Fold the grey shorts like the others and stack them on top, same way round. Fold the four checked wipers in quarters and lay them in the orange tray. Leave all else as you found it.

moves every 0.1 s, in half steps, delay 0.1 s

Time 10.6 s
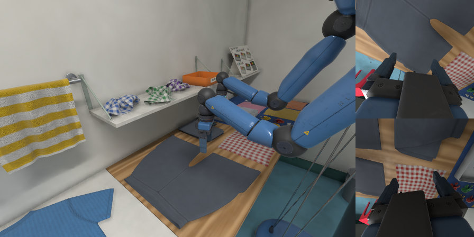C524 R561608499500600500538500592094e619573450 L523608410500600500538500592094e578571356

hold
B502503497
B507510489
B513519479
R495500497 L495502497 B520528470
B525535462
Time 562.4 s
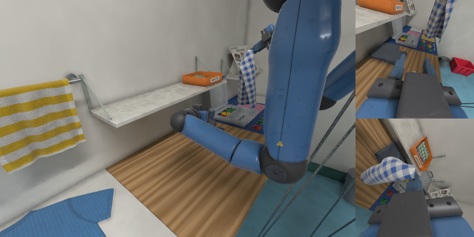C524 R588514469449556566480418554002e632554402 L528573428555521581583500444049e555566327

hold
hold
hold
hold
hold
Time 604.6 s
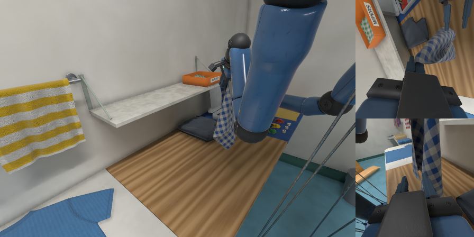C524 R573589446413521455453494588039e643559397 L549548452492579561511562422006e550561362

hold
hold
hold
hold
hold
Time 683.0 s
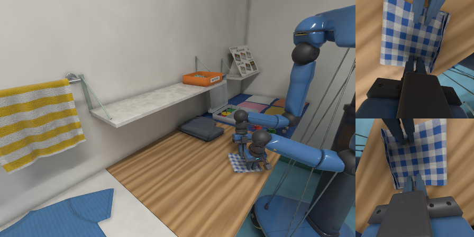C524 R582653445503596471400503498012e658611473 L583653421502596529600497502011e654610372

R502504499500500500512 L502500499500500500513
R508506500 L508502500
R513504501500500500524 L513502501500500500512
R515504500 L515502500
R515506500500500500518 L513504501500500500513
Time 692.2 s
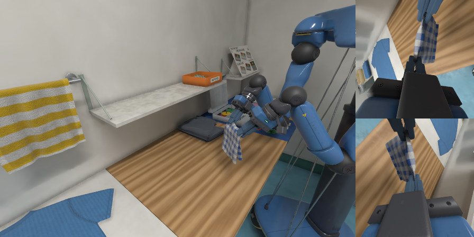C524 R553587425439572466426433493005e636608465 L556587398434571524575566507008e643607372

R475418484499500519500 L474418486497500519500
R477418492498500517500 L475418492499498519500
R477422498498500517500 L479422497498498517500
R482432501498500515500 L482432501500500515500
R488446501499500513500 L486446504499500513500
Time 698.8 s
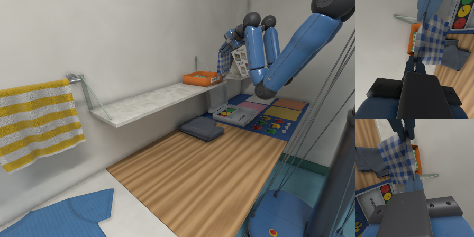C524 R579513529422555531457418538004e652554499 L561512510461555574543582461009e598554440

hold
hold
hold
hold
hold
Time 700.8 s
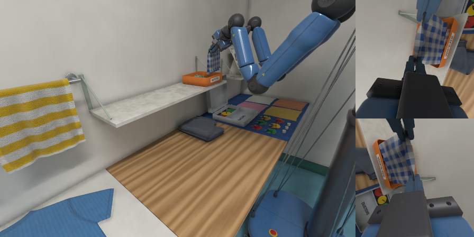C524 R564512542423557530456420540004e645548506 L547512523462557573544580460009e591548446

R481538515494502491500 L481538515492500492500
R490546509491502490500 L488546509489500490500
R490548509489500489500 L490548509491500488500
R487544514489500489500 L487544512491500488500
R484540517489500490500 L482540517489500489500
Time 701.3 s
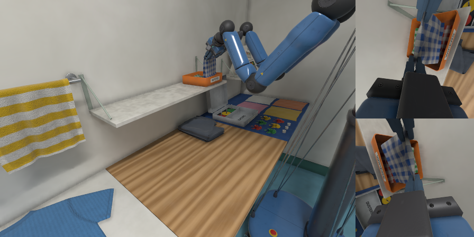C524 R559523547429565525450427546004e644547508 L541523528468565569551573454009e589547446

R480534520491500490500 L480534520491500490500
R480526518493500489500 L482526517492500492500
R483518515494500491500 L483518513494500493500
R490510509 L490508509497500495500
R497504503498500499500 L495504505
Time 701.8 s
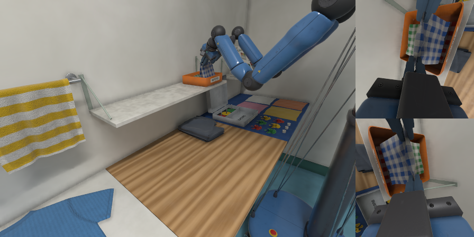C524 R553532552435574520443436552004e641544511 L536532532474573563557564449009e585544449

R500500500
L502498499500500500500
hold
L500500500
hold
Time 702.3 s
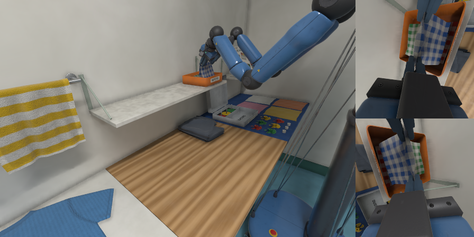C524 R553533552436574519443437552004e641544511 L535533533475574562558563448009e585543449

hold
hold
R499500502498500499500 L498500501498500499500
R495502505497500497500 L495502503
R490506511497500495500 L490506509497500497500
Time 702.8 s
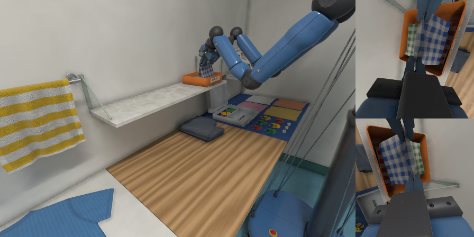C524 R552533553436575518442437553004e641543512 L535533533475575562558562448009e584543450

R485512514495500495500 L485512512494500493500
R480516518492500494500 L480516518492500492500
R477518521491500490500 L477518523491500490500
R475520523491500488500 L475520523491500488500
R473522524488500487500 L473522524489500489500
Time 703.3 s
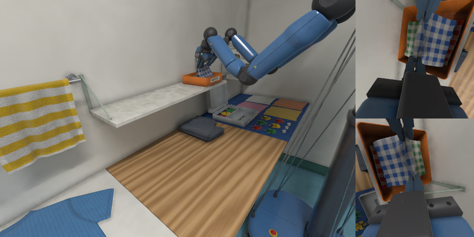C524 R547537558442580513438446557004e635536517 L530537538482581556562554443009e579536455

R473522524488500487500 L473522524488500487500
R475522523488500487500 L475522523488500487500
R477526523488500487500 L477524521488500487500
R479526520488500487500 L478526518488500487500
R480528518489500489500 L480528518489500489500
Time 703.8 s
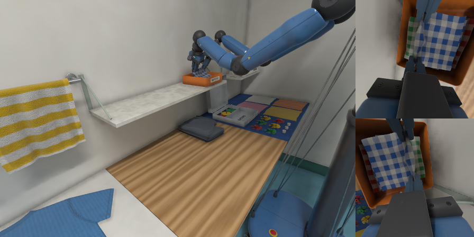C524 R540544564452588504432460561004e629526522 L523543544492588547568540438009e573526460

R484528517491500490500 L482528517489500490500
R487524514492500492500 L487524512492500492500
R490518509494500493500 L490520509494500493500
R495512503497502495500 L495514505
R498506501 L499506502499500498500
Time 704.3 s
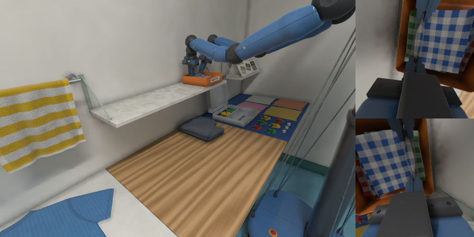C524 R536551568461592496428473564004e624513527 L518551549501592539571527435008e568513465

R500504500 L500502500
R500500500
hold
hold
R500500500500500500518 L500500500498500501513
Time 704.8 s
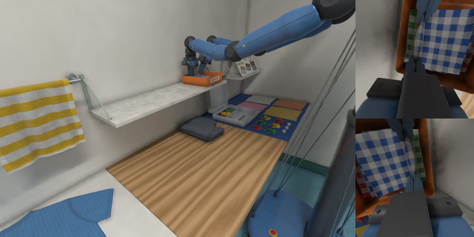C524 R535552568462592495429474565004e623512527 L518552549501592539571526435008e567511465

hold
hold
hold
hold
hold
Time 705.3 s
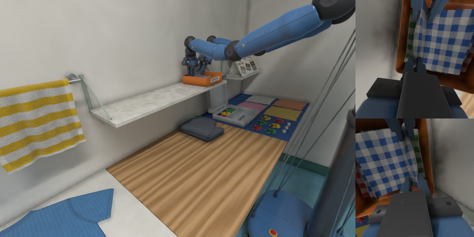C524 R535552568462592495429474565022e623512527 L518552549501593538571526435019e567511466

R502498499
hold
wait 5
R498496501 L498496501
R495490503500500500503 L497490503502500501503
R496480507503500503500 L493480504503500503500
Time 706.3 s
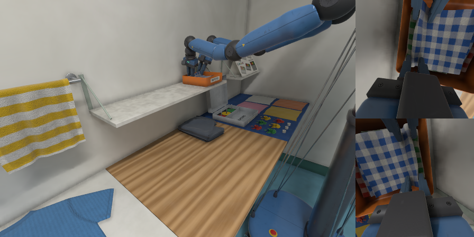C524 R535552569462592495429474565022e623512527 L517551549501592538571526435021e567510466

R496470507503500505504 L493470504505500505505
R499458504506500507500 L496456501508500506500
R504448501509500510503 L499450496509500510503
R513448494512500513500 L505446488512500513500
R522448490514500515503 L513448480514500515503
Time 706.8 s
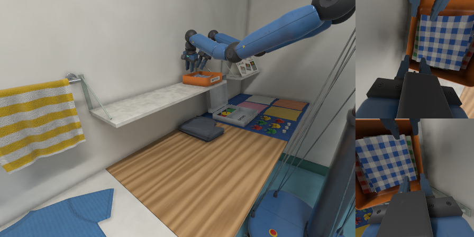C524 R535541570455589501431465563029e624513527 L516541549495589544569536437029e567512465

R531454483514498515500 L519456472514500515500
R535460478514498515504 L524462467512500515504
R539472475514500515500 L529472461512500515500
R542482472512500513504 L530480459512500513504
R544486472509500512500 L530486457511500511500
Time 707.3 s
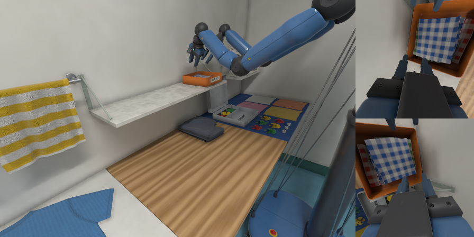C524 R544530565443581513437447557040e631528522 L522530540482581556563553443040e573528458

R544490472509500510504 L530490457511500510504
R544492470509500510500 L529492455509500510500
R543494468509500510503 L531494452508500508503
R544496470508500508500 L529496455508500508500
R542496472508500506500 L528496457506500509500
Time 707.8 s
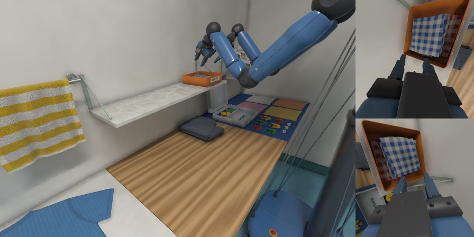C524 R557528556435573520444436552047e641541515 L531528528474573563557564449047e581541449

R533496477506500507500 L524496465504500507500
R526498481503500505503 L517498473503500503500
R518500489 L512500482502500501500
R509500494502500501500 L506500490502500501503
hold
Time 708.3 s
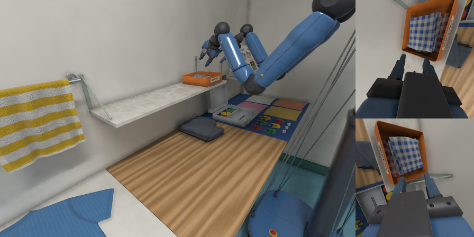C524 R565527551431569523447431549050e647548510 L536527520470569566554569452047e586548442

hold
hold
hold
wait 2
R506498498 L505500495
R513498494501500502503 L507498488501500502500
